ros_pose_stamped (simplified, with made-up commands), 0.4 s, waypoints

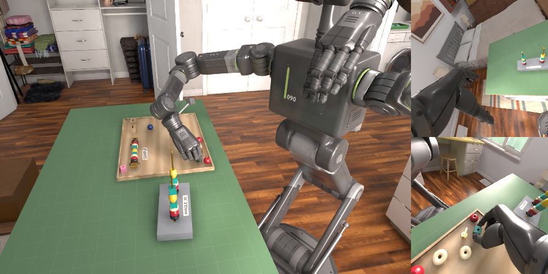R 333 -233 23, -31 3 -95, 12 99 -1, 5, tips 15 33 124, 16 62 125, 7 43 71, -10 40 63, -21 39 58. L 362 218 439, 0 0 -100, -100 0 0, 96, tips 15 12 123, 21 -106 124, 4 -106 125, -13 -107 122, -28 -104 102. Base. Camera 887 484 643, -55 -66 -51, -77 64 0
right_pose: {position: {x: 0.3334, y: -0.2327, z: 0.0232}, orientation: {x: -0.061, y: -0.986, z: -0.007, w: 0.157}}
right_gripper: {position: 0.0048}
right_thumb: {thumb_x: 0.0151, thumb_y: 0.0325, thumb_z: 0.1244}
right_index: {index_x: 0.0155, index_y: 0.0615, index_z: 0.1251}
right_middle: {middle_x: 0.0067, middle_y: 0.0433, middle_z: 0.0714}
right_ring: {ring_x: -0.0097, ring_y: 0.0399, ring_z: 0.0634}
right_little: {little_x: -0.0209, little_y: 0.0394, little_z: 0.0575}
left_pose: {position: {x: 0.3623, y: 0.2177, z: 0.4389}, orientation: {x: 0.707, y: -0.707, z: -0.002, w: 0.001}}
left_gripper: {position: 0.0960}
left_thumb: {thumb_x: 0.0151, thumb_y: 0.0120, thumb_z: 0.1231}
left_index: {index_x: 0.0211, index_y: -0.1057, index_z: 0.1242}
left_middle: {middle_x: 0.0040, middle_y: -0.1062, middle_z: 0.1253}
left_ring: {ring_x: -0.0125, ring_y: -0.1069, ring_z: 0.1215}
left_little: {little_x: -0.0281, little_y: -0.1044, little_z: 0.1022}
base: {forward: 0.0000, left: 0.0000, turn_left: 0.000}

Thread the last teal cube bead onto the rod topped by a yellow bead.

right_pose: {position: {x: 0.3414, y: -0.2301, z: 0.0539}, orientation: {x: -0.071, y: -0.985, z: -0.011, w: 0.156}}
right_gripper: {position: 0.0000}
right_thumb: {thumb_x: 0.0159, thumb_y: 0.0444, thumb_z: 0.1209}
right_index: {index_x: 0.0173, index_y: 0.0512, index_z: 0.1217}
right_middle: {middle_x: 0.0068, middle_y: 0.0433, middle_z: 0.0672}
right_ring: {ring_x: -0.0097, ring_y: 0.0398, ring_z: 0.0592}
right_little: {little_x: -0.0208, little_y: 0.0394, little_z: 0.0547}
left_pose: {position: {x: 0.3621, y: 0.2175, z: 0.4390}, orientation: {x: 0.707, y: -0.707, z: -0.001, w: 0.001}}
